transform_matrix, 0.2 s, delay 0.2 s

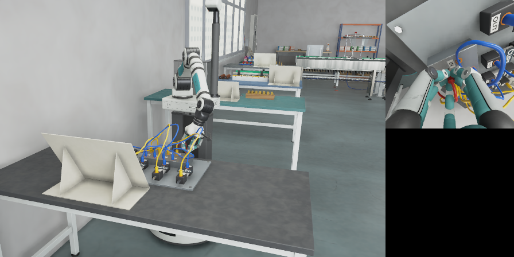R 602 308 908, 13 -34 -93, 33 -87 36, 9, tips 0 -11 145, 12 -4 146, 9 11 145, -8 10 146, -10 -3 146. Base. Camera 2033 1016 1499, -87 -41 -29, -43 90 1
matrix: 0.934 0.334 0.126 0.602 0.357 -0.871 -0.337 0.308 -0.003 0.360 -0.933 0.908; gripper: 0.009; thumb: 0.000 -0.011 0.145; index: 0.012 -0.004 0.146; middle: 0.009 0.011 0.145; ring: -0.008 0.010 0.146; little: -0.010 -0.003 0.146
base: 0.000 0.000 0.000

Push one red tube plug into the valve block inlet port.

matrix: 0.934 0.335 0.125 0.602 0.358 -0.871 -0.338 0.308 -0.004 0.360 -0.933 0.908; gripper: 0.017; thumb: 0.000 0.011 0.130; index: -0.020 0.006 0.119; middle: -0.010 -0.015 0.120; ring: 0.012 -0.017 0.120; little: 0.022 0.008 0.119
